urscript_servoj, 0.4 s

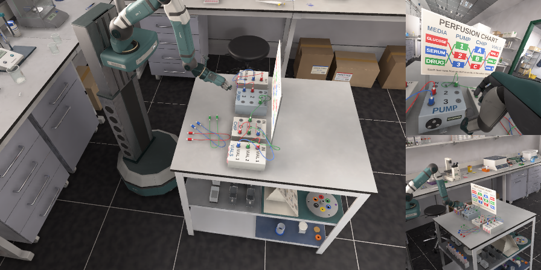R joints -6 47 126 -50 36, 592 85 166, 37 39 -85, 90 -38 22, 20, tips 16 22 107, 17 71 108, 6 43 74. Torso joints 822. Base. Camera 1009 -1028 1173, -30 58 -76, 91 41 -5
servoj([-0.0998, 0.8245, 2.2030, -0.8808, 0.6200])
rq_move(201)
set_thumb([0.016, 0.022, 0.107])
set_index([0.017, 0.071, 0.108])
set_middle([0.006, 0.043, 0.074])
set_torso([0.822])
set_base([0.000, 0.000, 0.0000])

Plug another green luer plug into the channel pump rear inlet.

servoj([0.0019, 0.7730, 2.2584, -0.7550, 0.2726])
rq_move(209)
set_thumb([0.017, 0.024, 0.106])
set_index([0.017, 0.068, 0.108])
set_middle([0.006, 0.044, 0.073])
set_base([0.000, 0.000, 0.0003])
